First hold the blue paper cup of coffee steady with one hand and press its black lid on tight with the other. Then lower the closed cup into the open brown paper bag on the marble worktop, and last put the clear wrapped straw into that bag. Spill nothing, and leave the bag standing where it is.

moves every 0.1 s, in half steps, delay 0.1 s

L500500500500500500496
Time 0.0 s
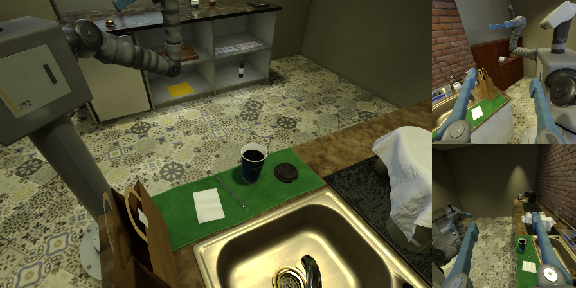C543 R410502362587507549549493413124e350560275 L434536456470507405410530530124e445615508

R507506498 L506504496502498501500
R516514497499496502500 L516512491504496501492
R536530494499492504500 L536526481507492505500
R556548490498488506500 L558540470511486506500
R575566486498486506500 L579552458514482507500
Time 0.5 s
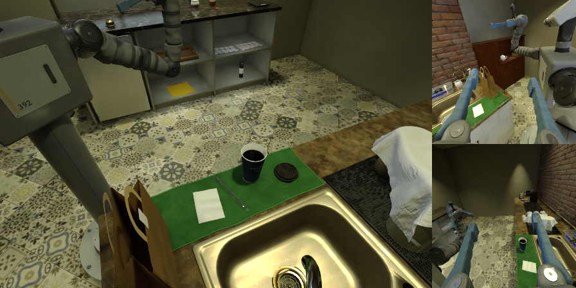C543 R413505361586508551551493414124e351563275 L437539454473509404408528528116e444615509

R587580482497484508500 L594562451516476508500
R591590482498484506500 L602568447518474509500
R593596482498482506500 L604570446520474509500e481508517
R591598483501484504500 L606570446521474512500e488502515
R588600485501486503500 L606572446521472512500e494498511
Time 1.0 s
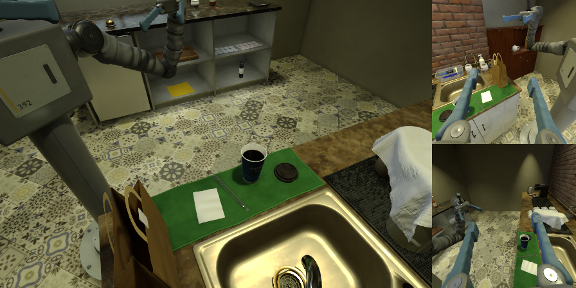C543 R432523358578513561562494422124e354580278 L458552444488519403403519516116e438619513

R585604488504488501500 L606572446520472509500
R582606491504490501500 L604572446520472509500
R581608493504492501500 L604570446520472509500
R580608495504494499500e509580539 L606572446520472509500e514486496
R577610498506496500500 L606570446520472509500e520484490
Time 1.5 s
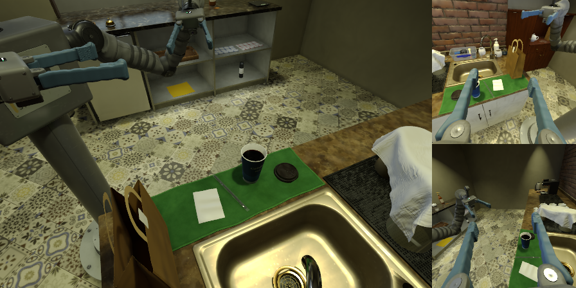C543 R450545356572512568569497427124e356599284 L481568432504533406400509499116e438617515

R576610502506500500500 L606570446520472509500e525484483
R575612505 L606570446520472509500e529482478
R573612509504504501500 L605570448520472509500e533482473
R574612512504508501500 L606570446520472509500e535482466
R572614517503510503500 L605570448520472509500e538482458
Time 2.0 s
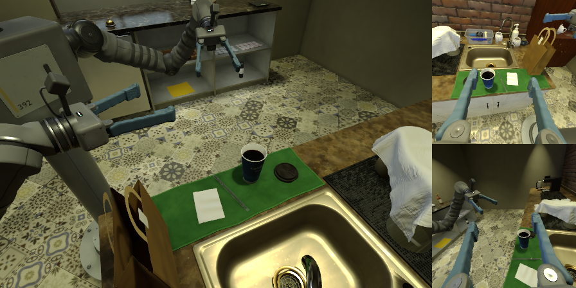C543 R467569357572510569569500428124e358614293 L503583421518548414402503481116e444613511

R571614521501512504500 L606570446520472509500e542482449
R570614523501514504500 L606570446517472510500e542482441
R570612525498516506500 L606568446518472509500e542482434
R568612529497518508500 L604568448518472509500e543482426
R568614530494520511500 L604568448520472509500e542480417
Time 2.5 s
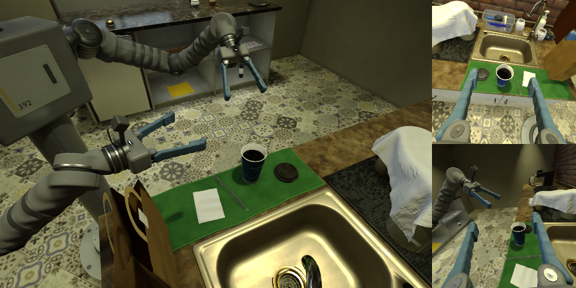C543 R482593363578512562562502422124e360625304 L526599410529561426407499463116e453609501

R567614532493522514500 L604568448520472509500e542478411
R567614532490524516500 L604568446520472509500e542464413
R566612534490524517500 L604568446520474509500e542448417
R568614537488524521500 L600570446518474509500e538442416
R567614539487524525500 L595574447517476506500e532444410
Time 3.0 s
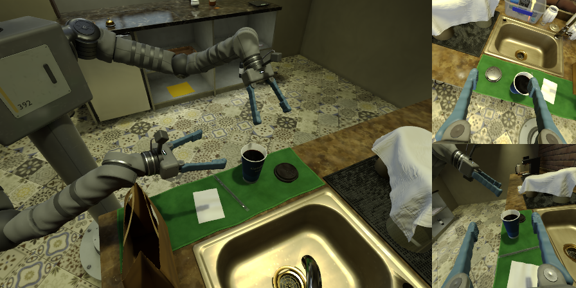C543 R497618370585523548549503413124e365632317 L548614399535574442415498447116e462603483

R564608535484524526500 L583576447513482505500e523458404
R556598533484522526500 L570574446508488501500e516466408
R546580525487518525500 L550564454504492499500e509476422
R533558520491514520500e543474524 L534548465
R522536510493510513500e530470500 L520530480
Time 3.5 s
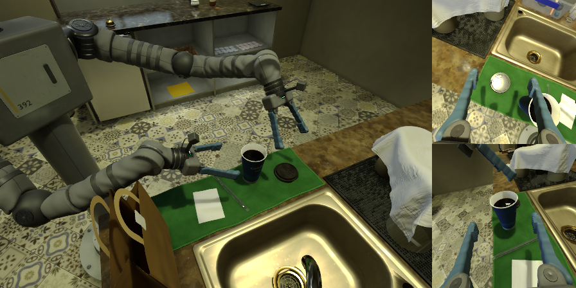C543 R509639378585543532535501406124e375632332 L564630389538579452421500438116e468593463

hold
hold
R500500500
hold
hold
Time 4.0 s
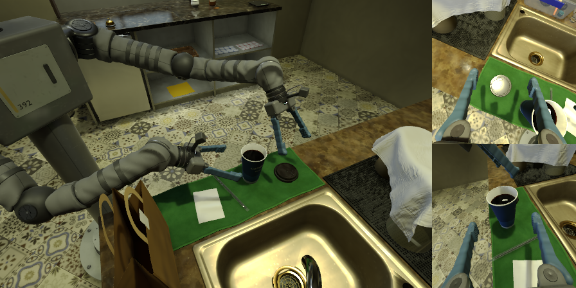C543 R511642379584547528532500405124e379629332 L565633387539579452422500438116e468593459

hold
hold
hold
hold
hold
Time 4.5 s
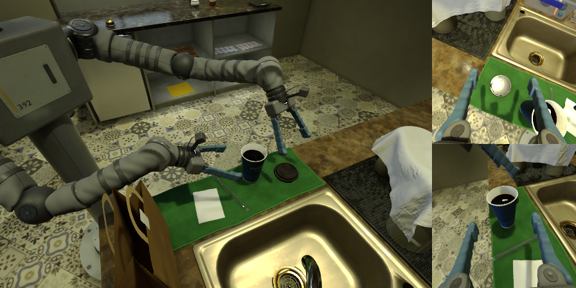C543 R511642379584547528532500405124e379629332 L566633387539579452422500437116e468593459

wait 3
R509506503500500500489 L501514498500500500497
R521512505500500500480 L501532496498500499494
R542522513 L502564494496502499500
R558532516 L502590494495502496500
R575540522 L500612494495502496500
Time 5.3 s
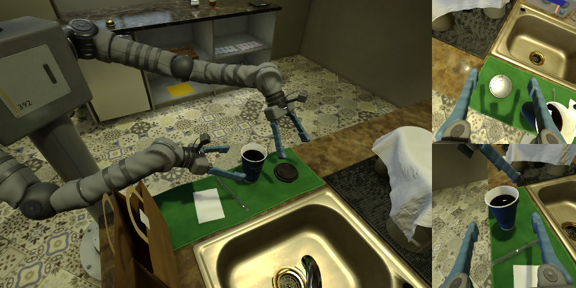C543 R515645380584547528532500405120e381628334 L566639387539578451422500438110e467595458

R580544524e565438555 L501620492495502496500
R575542522500500500500e567428551 L500612494
R562534516e560428547 L499600496497500497500
R543522509 L501572498
R528514506 L500550500
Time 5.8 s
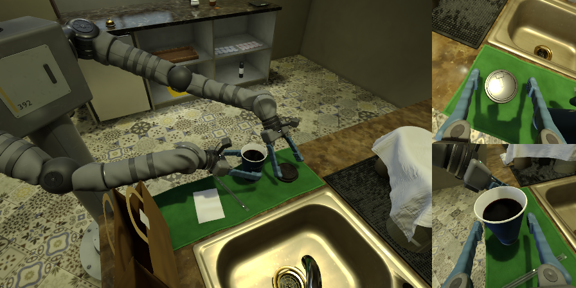C543 R530653385584547529532501405104e394616346 L566662385540576448421500439110e464603452

hold
L500510500
hold
L500500500
hold
L500500500
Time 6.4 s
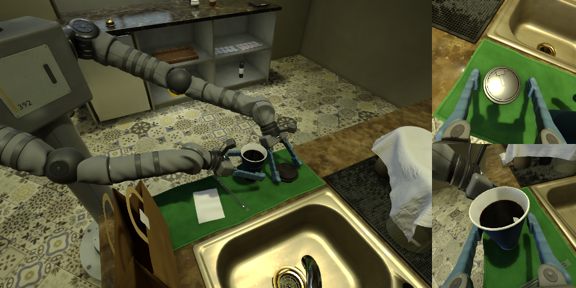C543 R533654385584547529532500405104e397611350 L566667385540575448421500439110e463604450

L500504500
L500508500
L500512500
L500514500
L500516500
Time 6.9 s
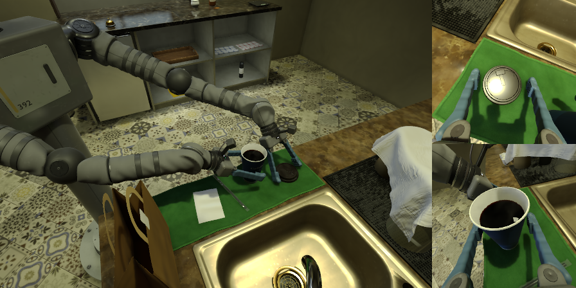C543 R533654385584547528532500405104e397611350 L566668385541575448421500439110e463603449

L500500500
hold
hold
hold
hold
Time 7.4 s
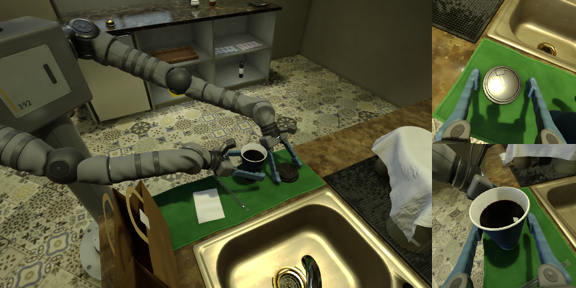C543 R533654385584547529532500405104e397611350 L566668385540575448421500439110e463603448

hold
R500500500500500500466 L497498501
L497496501500502500490
L497496501500502500490
L500496500500500500490
hold
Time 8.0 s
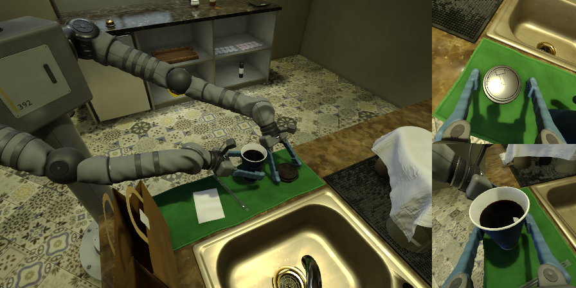C543 R533654385584547528532500405081e397611350 L566668386540575448421500439110e463603450

L502498501500500500479
hold
hold
hold
L500500500500500500492
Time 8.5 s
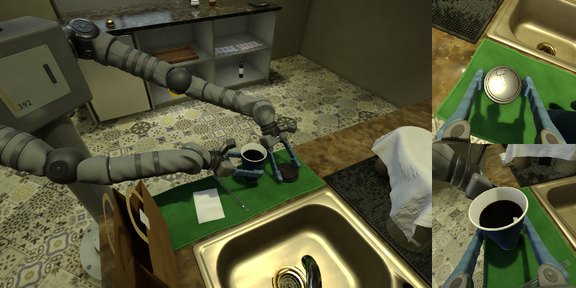C543 R533654385584547528532500405072e397611350 L566667386540575448421500439090e463603449

hold
L500498500
L500488500500502500500
L497472501500508500500
L497446501500514500500
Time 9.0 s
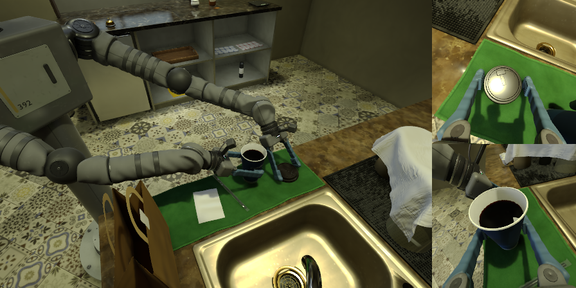C543 R533654385584547528532500405072e397611350 L566666386540575448420500440090e463603450

L497420501499522502500
L497398501499528502500
L497382503500534500500
L488378509500536500500
L478384513500538500500
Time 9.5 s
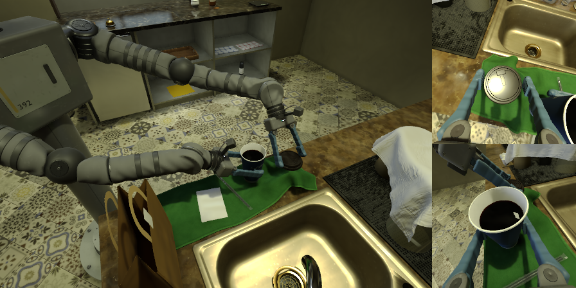C543 R533654385584547529532500405072e397611350 L565647386530575441411500455090e467594452

L458404521499538502500
L443426529499540502500
L428448536499540502500
L423468536499538502500
L434480532499530502500e495524562
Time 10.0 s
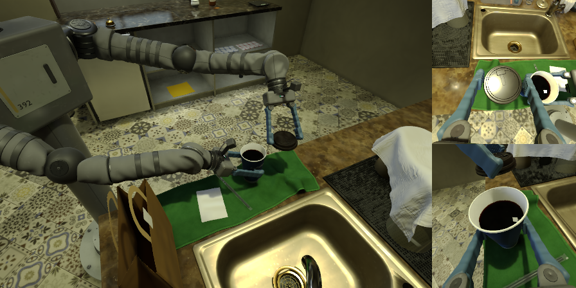C543 R533654385584547529532500405072e397611350 L555629391512576436402501482090e469587461

L450488522499520502500
L473494511499512502500
L487498506
hold
hold
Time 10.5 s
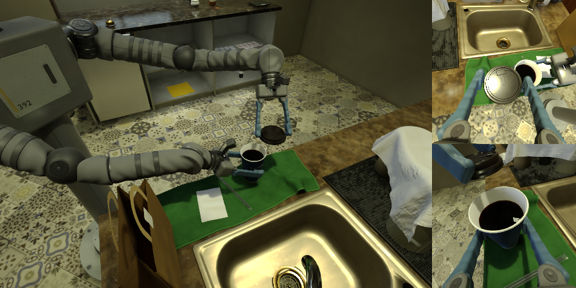C543 R533654385584547528532500405072e397611350 L547627395504575434400500494090e468590470

L500500500
hold
hold
hold
hold
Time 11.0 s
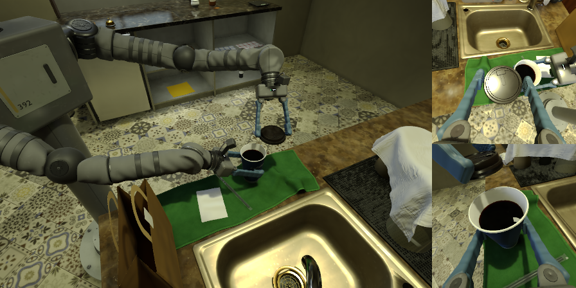C543 R533654385584547528532500405072e397611350 L547627395504575434400500494090e468590470

hold
L487502489
L468502478
L441506458
L419508446
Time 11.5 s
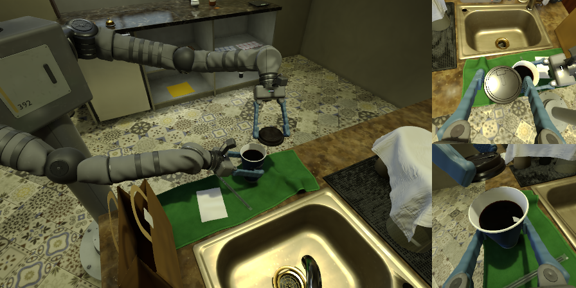C543 R533654385584547529532500405072e397611350 L544627392504576435400500494090e468592471

L416516443
L428522451
L454530469
L476532483
L493532495
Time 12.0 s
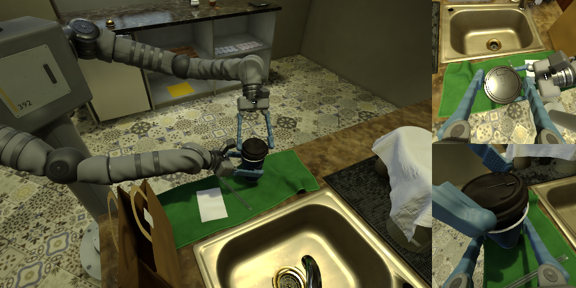C543 R533654385584547529532500405072e397611350 L530632382504576435400500494090e464601476

L498528499
L500528500
L499532502e494518494
L499534502
L499538502
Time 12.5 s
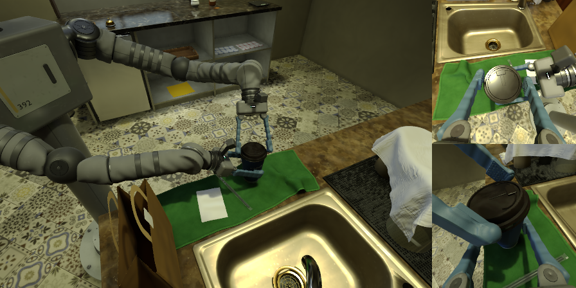C543 R533655385584547528532500405072e397611351 L529634382504574433400500494090e463604476

hold
hold
hold
hold
hold
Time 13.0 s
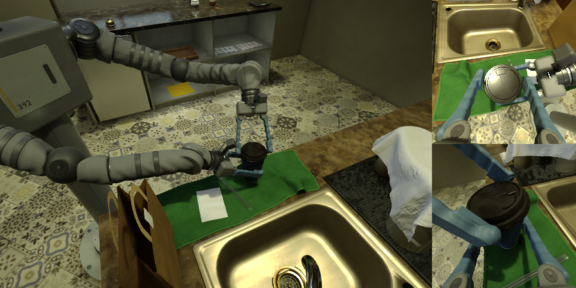C543 R533655385583547529532500405072e398611351 L530635382504574433400501494091e463605476

L498534499
L498536499
L498538499
L496538499
hold
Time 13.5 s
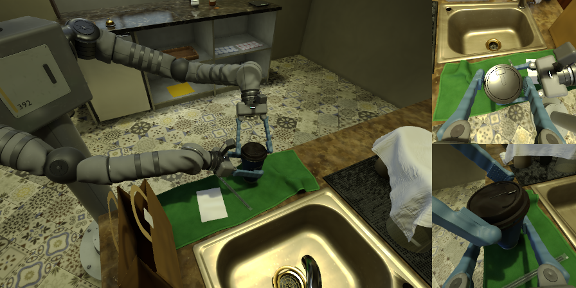C543 R533655385583547529532501405072e398611350 L530636382505574433400501494091e463605476

L497538501
hold
hold
L497540501
L497542501
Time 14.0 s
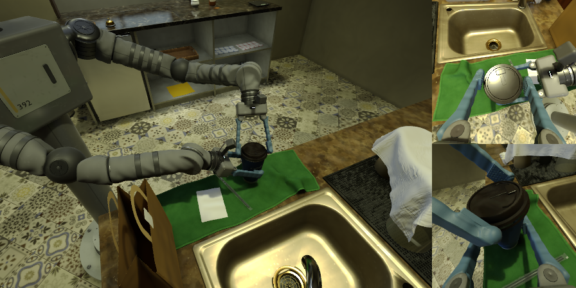C543 R533655385583547529532501405072e397611351 L530636382505574433400502494090e463605476

L497544501
L497546501
hold
hold
hold
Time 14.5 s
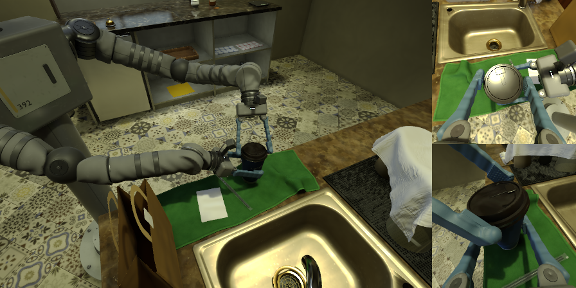C543 R533655385583547529532501405072e398611351 L530636382506574433400502494091e462606476

L496546501
L496548501
L496550501
L496552501
hold
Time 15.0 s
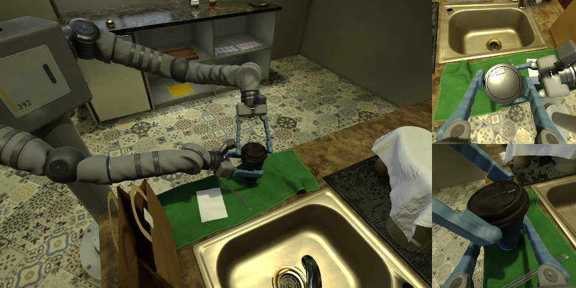C543 R533655385583547529532501405072e398611351 L530636382506574433400502494090e462606476

hold
L494542500506498506500
L494532500509498505500
L494520500514498503500
L494508500519498500500
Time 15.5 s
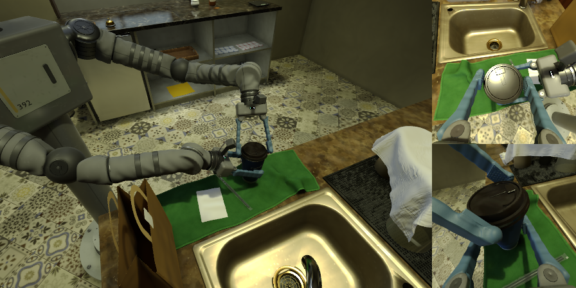C543 R533654385584547529532501405072e397611350 L530636382506575434400503494091e462605477

L496502501520498499500
L497496501517498495500
L497496501510500495500
hold
hold
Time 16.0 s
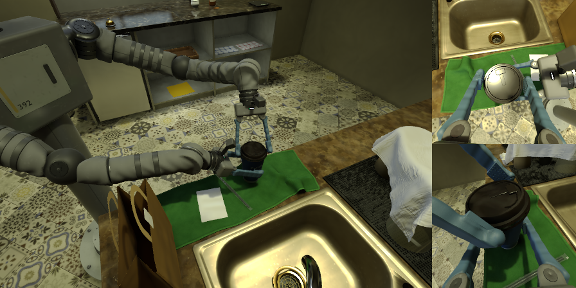C543 R533654386584546529532500405072e397612350 L529636382509581443400506493090e464602475

hold
L499498497507500498500
L500498494513500498500
L500502494511500498500
L499506496507500498500
